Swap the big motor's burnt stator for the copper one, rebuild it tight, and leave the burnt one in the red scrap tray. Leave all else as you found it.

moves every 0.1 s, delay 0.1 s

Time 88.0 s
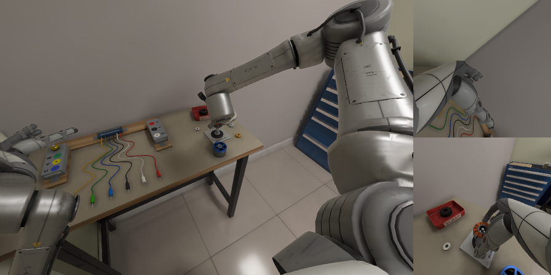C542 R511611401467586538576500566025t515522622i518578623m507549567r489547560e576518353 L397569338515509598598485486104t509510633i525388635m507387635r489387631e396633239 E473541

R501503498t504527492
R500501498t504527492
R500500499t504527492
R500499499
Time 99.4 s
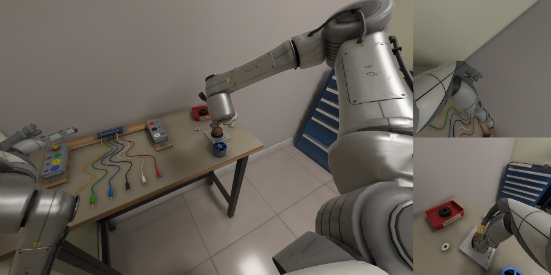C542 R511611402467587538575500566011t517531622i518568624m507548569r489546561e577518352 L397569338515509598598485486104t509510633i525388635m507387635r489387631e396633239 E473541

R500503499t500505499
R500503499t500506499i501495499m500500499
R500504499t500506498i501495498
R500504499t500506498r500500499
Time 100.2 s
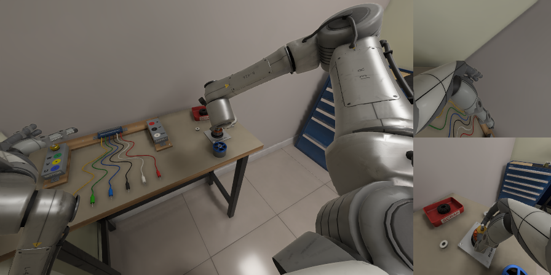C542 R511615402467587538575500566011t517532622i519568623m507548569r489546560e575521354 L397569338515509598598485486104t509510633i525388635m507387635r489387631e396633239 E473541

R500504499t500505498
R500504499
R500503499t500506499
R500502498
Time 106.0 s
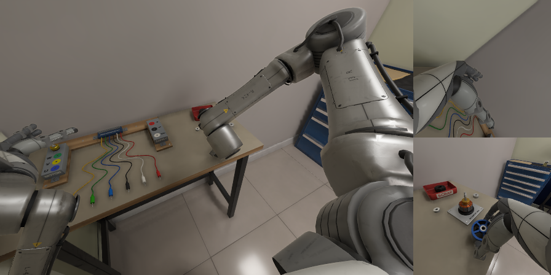C542 R512621374467588534572500570032t514517626i516584626m507547571r489544563e571522355 L397569338515509598598485486104t509510633i525388635m507387635r489387631e396633239 E473541

R499467509t501522495i503479494
R499467520500501500500t501521496r500502499
R499470531500502500500t501521496
R498473539500503500500t501521496i504480494
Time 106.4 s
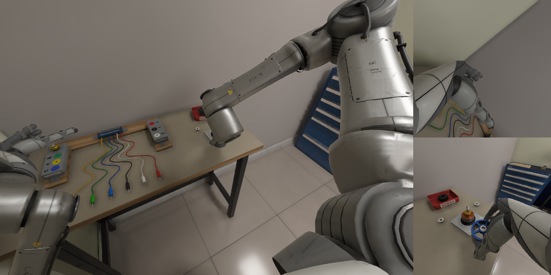C542 R512608379467588534572500569033t514517626i516584626m507548568r489546561e577515351 L397569338515508598598485486104t509510633i525388635m507387635r489387631e396633240 E473541

R498478542t501521496e501493496
R498488536501502500500t501521496
R499497527501502500500t501521496
R499509517t501521496
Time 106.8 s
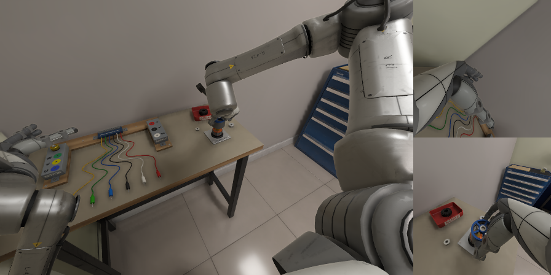C542 R511600396469588535575500567033t514517626i518584626m507548568r489547560e579512349 L397569338515509598598485486104t509510633i525388635m507387635r489387631e396633239 E473541

R499517508t501521496
R500517502t501521496
R500511500t501521496
R500506498t501521496i501480495
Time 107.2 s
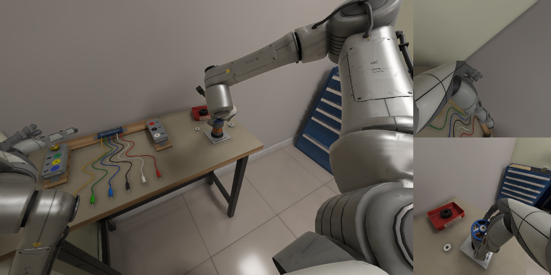C542 R510606402469588535575500566033t514517626i518584626m507548568r489547560e577516351 L397569337515509598598485486104t509510633i525388635m507387635r489387631e396633239 E473541

R500503498t501521496
R500501498t501521496
Rt501521495i503480494
Rt501521495
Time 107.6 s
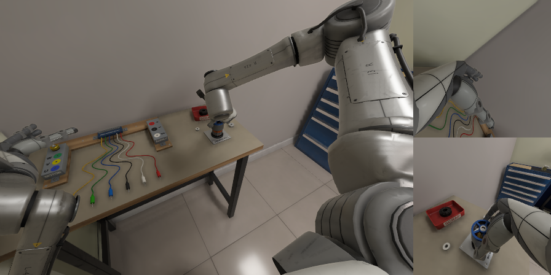C542 R510609402469588535575500566033t514517626i516584626m507548568r489547560e576517352 L397569337515509598598485486104t509510633i525388635m507387635r489387631e396633239 E473541

Rt501521495
Rt501521495
R500499500t501521496
R501500500499500499500t501521496
R501502499t501521496
R500504499t501521496
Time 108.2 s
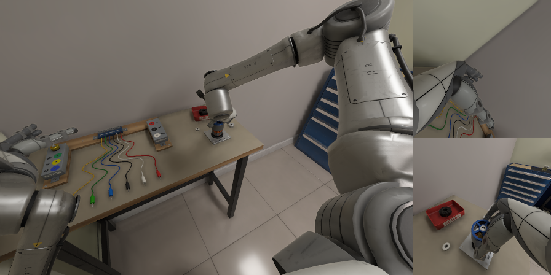C542 R511609402469589535575500566033t514517626i516584626m507548568r489547560e576517352 L397569338515509598598485486104t509510633i525388635m507387635r489387631e396633239 E473541

R500504499t501521495
R500504499t501521495
R500504499t501521495
R500503499t501521496
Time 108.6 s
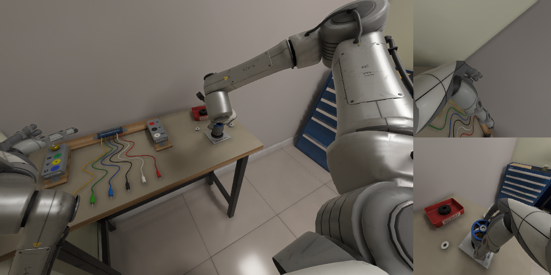C542 R511612402470589534575500566033t514517626i516584626m507548568r489547560e575518353 L397569338515509598598485486104t509510633i525388635m507387635r489387631e396633239 E473541

R500503498t501521496
R500504498t501521496
R500504499t500521496
R500504499t500521496
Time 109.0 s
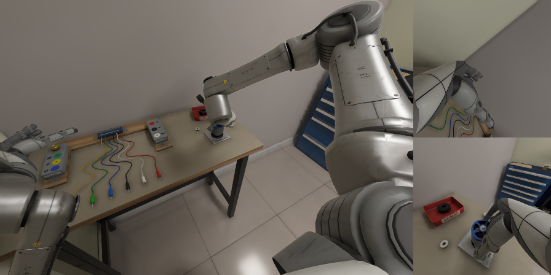C542 R511614402470589535575500566033t514517626i516584626m507548568r489547560e574520354 L397569338515509598598485486104t509510633i525388635m507387635r489387631e396633239 E473541

R500504499t500521496
R500504499t500521495
R500503499t500521495
R500503499t500521495
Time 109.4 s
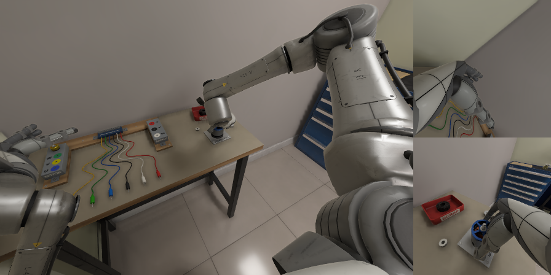C542 R511616402470589534575500566033t514517626i516584626m507548568r489547560e574521354 L397569338515509598598485486104t509510633i525388635m507387635r489387631e396633239 E473541

Rt500521496
Rt500521496i503480495
Rt500520496
Rt500520496
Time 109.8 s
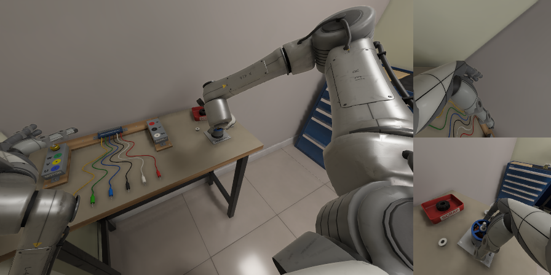C542 R511617402470589535575500566033t514517625i516584626m507548568r489547560e573522355 L397569338515509598598485486104t509510633i525388635m507387635r489387631e396633240 E473541

Rt500520496i503481495
Rt500520496
Rt500513498i502487497
Rt500503500i500497500
R500499499t500500501i499500501
R500499499500499500500t500499501i500500501
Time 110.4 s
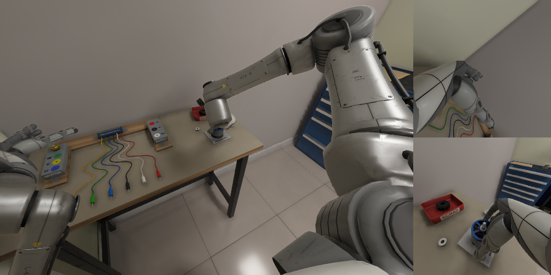C542 R511617402470589535575500566035t514516625i517585626m507548568r489547560e573522355 L397569338515509598598485486104t509510633i525388635m507387635r489387631e396633240 E473541

Rt500500501i500500501
Ri500500502
Rt499497504i500503505
Rt499495505i500506506m500499504r500498504
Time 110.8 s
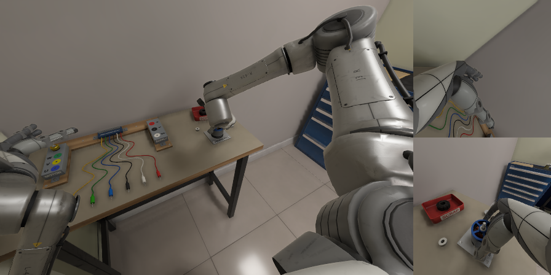C542 R511617402469589534575500567037t513515627i516586629m507548568r489547560e574521355 L397569338515509598598485486104t509510633i525388635m507387635r489387631e396633239 E473541

R500497499t499495504m500498508r500499505e496497500
R500490499i500502501m500498508r500499506
R498482499t501504497i500498497m500500508r500498508
R496474500499498498500t503510490i500494493
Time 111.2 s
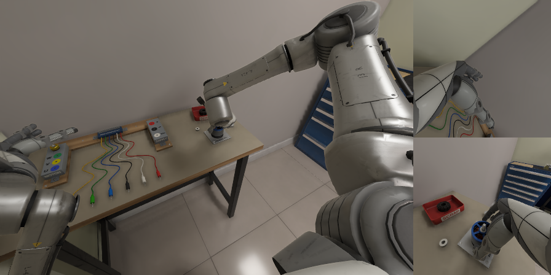C542 R511615402469589534575500567043t512510632i516592633m507546576r489545566e574520354 L397569338515509598598485486104t509510633i525388635m507387635r489387631e396633239 E473541

R492472502498495496500t503512491i500492491
R487481505496491494500t502510494i500491493
R483492508494489492500t501506499i501491497
R480502509494488490500i501491499
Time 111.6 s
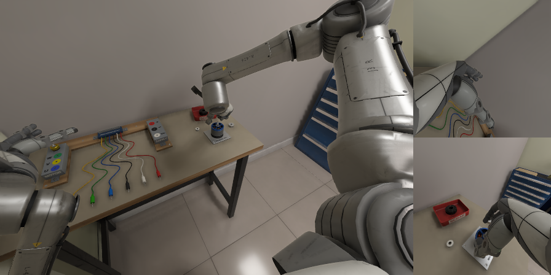C542 R506606404473592527568498574025t515523622i516581624m507547580r489543572e574515352 L397569338515509599598485486104t509510633i525388635m507387635r489387631e396633240 E473541

R479508509494486490500t500502500i500495500
R479511509494486490500t500503500i500497500
R479511508494487490500t498494502i500498500
R479512508494487490500t500503499i502491498m500500498r500500498
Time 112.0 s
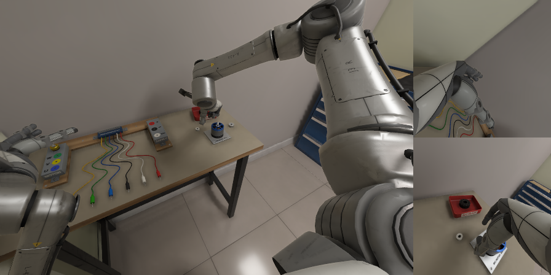C542 R498610407484598513551497586018t516526622i517574624m507547580r489543572e565516355 L397569338515509599598485486104t509510633i525388635m507387635r489387631e396633240 E473541

R480511508494487491500t500503499i500499500m500500501r500500499
R483508507495488492500t501508498i500497499m500500499
R487506505496491494500t500502500i499504501m500500501r500500501
R491504503498494496500
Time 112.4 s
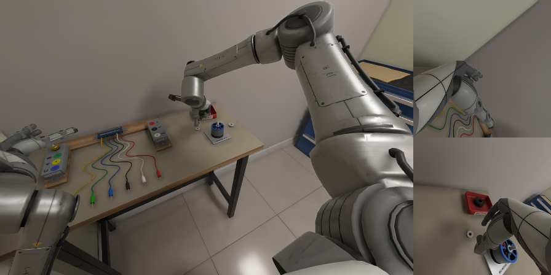C542 R490615411496600502534499594014t516529622i518570623m507547579r489543570e555520358 L397569337515509598598485486104t509510633i525388635m507387635r489387631e396633239 E473541

R494502501499496498500
R497501500499498499500
R499500500500499499500
hold
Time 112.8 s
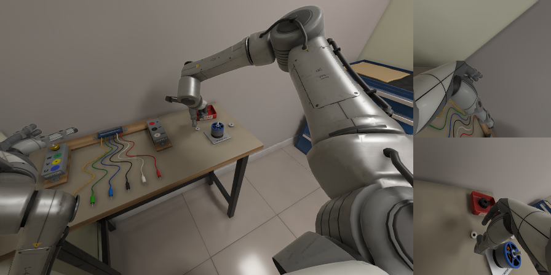C542 R488616411500600500530500596015t516529622i518573624m507547580r489543571e551522358 L397569337515509598598485486104t509510633i525388635m507387635r489387631e396633239 E473541

hold
R500506499
R500513499e493506502
R500518499
